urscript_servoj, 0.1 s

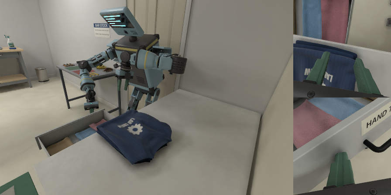R joints 87 35 -113 89 -45 -10 -65, 523 -63 727, 47 70 -53, 83 -56 0, 0. L joints 118 52 -88 126 -93 87 -26, 435 194 1008, 19 -7 -98, -96 18 -20, 45. Torso joints 435. Base. Camera 1044 809 1353, -75 -51 -43, -58 81 4
servoj([1.5185, 0.6085, -1.9759, 1.5560, -0.7863, -0.1827, -1.1262]) # right
rq_move(255) # right
servoj([2.0626, 0.9035, -1.5274, 2.1944, -1.6308, 1.5133, -0.4597]) # left
rq_move(152) # left
set_torso([0.435])
set_base([0.000, 0.000, 0.0000])

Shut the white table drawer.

servoj([1.5445, 0.5102, -2.0097, 1.5238, -0.6778, -0.2341, -1.1790]) # right
rq_move(254) # right
servoj([2.0640, 0.9049, -1.5262, 2.1950, -1.6295, 1.5133, -0.4605]) # left
